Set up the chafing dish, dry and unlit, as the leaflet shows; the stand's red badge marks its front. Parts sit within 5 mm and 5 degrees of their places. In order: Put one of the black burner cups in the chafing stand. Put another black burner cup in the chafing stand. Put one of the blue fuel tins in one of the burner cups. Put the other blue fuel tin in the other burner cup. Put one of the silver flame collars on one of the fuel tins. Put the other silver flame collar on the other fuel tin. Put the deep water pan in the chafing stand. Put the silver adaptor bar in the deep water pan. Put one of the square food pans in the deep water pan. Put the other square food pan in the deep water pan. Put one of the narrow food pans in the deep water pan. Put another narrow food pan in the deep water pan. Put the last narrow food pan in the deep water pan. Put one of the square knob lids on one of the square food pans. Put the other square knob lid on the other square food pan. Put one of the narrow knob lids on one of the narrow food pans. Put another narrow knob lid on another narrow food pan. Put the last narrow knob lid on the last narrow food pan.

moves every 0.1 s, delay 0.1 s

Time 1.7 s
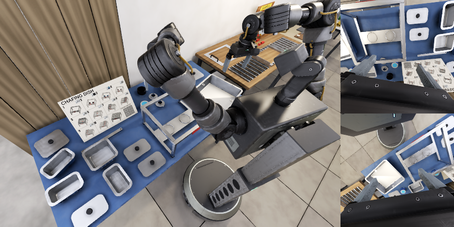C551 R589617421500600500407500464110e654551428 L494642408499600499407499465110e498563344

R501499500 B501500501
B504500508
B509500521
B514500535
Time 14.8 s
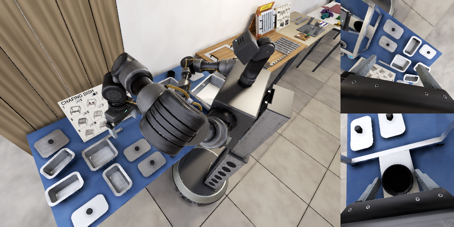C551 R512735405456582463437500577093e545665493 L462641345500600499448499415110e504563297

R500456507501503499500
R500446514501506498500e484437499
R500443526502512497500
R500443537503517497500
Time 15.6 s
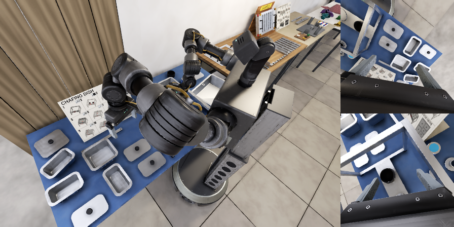C551 R512695427452586482466501594102e542620496 L462641345500600499448499415110e504563297

R502487571502533492500
R503497573501534491500e528476524
R504502573500533492500e529481524
R504502574499534492500e530488526
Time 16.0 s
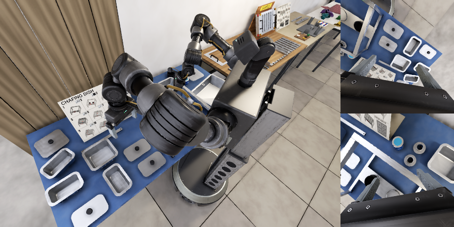C551 R513690455459591504511500599102e553602504 L462641345500600499448499415110e504563297

R505506571498533493500e527501527
R505511570497533493500e525509527
R505519568496532493500
R505525565496531494500
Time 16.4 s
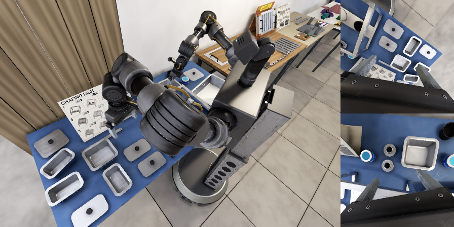C551 R515693484474595517555501583102e565601515 L462641345500600499448499415110e504563297

R505528563496530495500
R504528562495530496500
R504529562495530496500
R504530561494530497500e510524512
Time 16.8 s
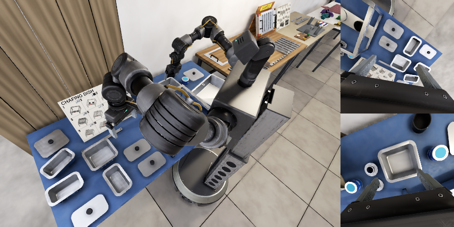C551 R517705511489598517586500552102e572611525 L462641345500600499448499415110e504563297

R504530561494530498500e505523508
R503529561494530499500
R502528560494529499500
R501528559494529500500
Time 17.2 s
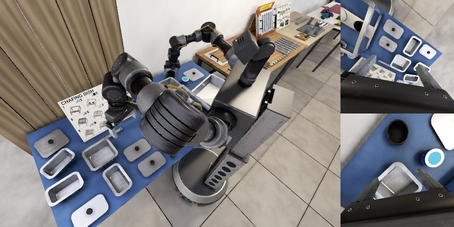C551 R518717536499599510599500511102e575621529 L462641345500600499448499415110e504563297

R501527555494528501500
R501525550495525501500
R500519539497519501500
R498513526498513501500
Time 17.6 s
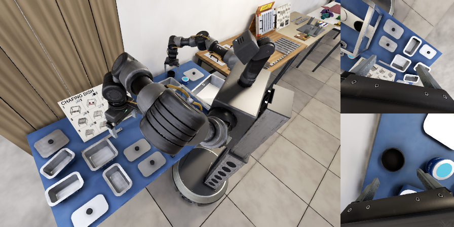C551 R520728558501600501596499473102e568635526 L462641345500600499448499415110e504563297

R497506513499506501500
hold
R499499500501500501500
hold
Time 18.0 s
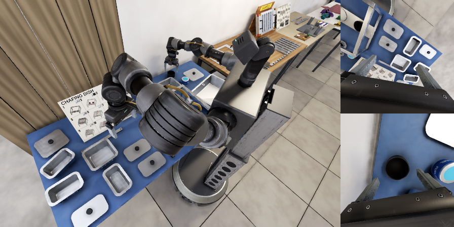C551 R519730563500600499594499465102e560643519 L462641345500600499448499415110e504563297

hold
hold
hold
R500500500
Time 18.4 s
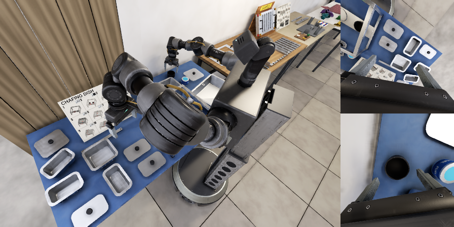C551 R519730563500600500594500465102e561643520 L462641345500600499448499415110e504563297

R500501501
R502507503
R503515506
R503523506
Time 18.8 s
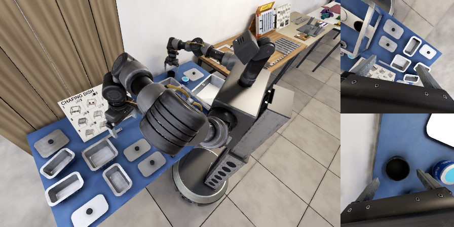C551 R519732564500600500594500465102e561644519 L462641345500600499448499415110e504563297

R502527505500500500460
R501525503500500500460
R501518501500500500460
R500510500501500500468
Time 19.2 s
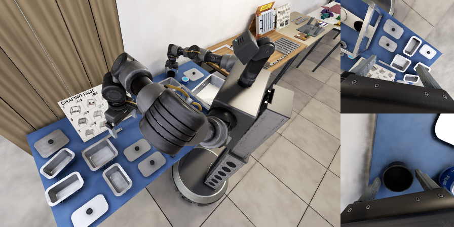C551 R520742566500600499594500465086e558654515 L462641345500600499448499415110e504563297

hold
hold
hold
hold
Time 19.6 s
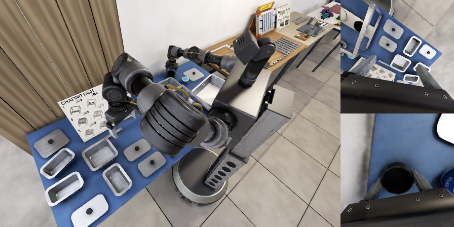C551 R520743566500600500594500465075e558656514 L462641345500600499448499415110e504563297

R500502501500500500500
hold
hold
R500493500
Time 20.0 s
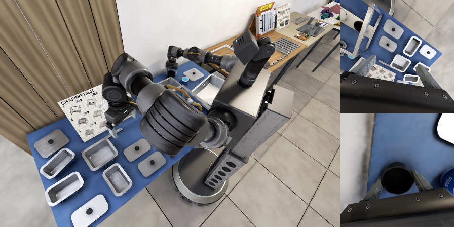C551 R520743566500600500594500465075e558656514 L462641345500600499448499415110e504563297

R500482500
R499468501
R500461499e502471508
R501465499
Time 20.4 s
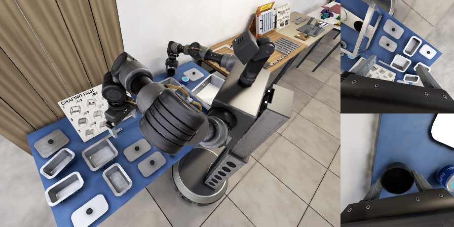C551 R520735566500600500594500465075e559650516 L462641345500600499448499415110e504563297

R501477498
R501489500
hold
R500499500
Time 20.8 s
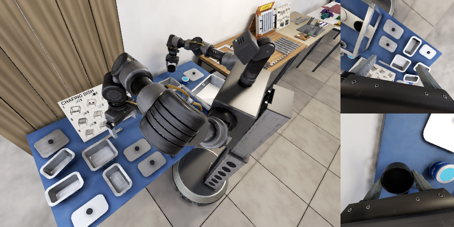C551 R520726566500600500594500465075e560642519 L462641345500600499448499415110e504563297

hold
R501499498
R502495490500495500500
R501487481500489500500e528473524
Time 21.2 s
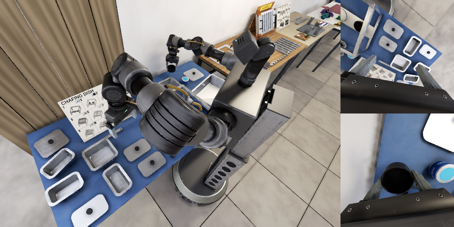C551 R520726565500600500594500465075e560642519 L462641345500600499448499415110e504563297

R501478468500482500500
R503474458500478500500
R503471450499474501500
R502470443499470500500e520468508
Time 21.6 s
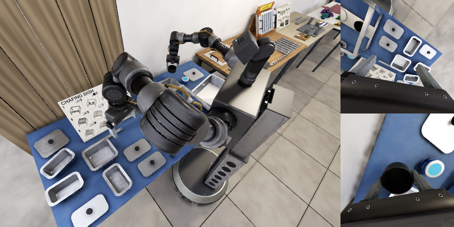C551 R521718551500600501600500492075e573630529 L462641345500600499448499415110e504563297

R503471440499468499500e510466501
R504471439499467499500e506469498
R504471439499467499500e501472495
R503471439499468499500e495467489
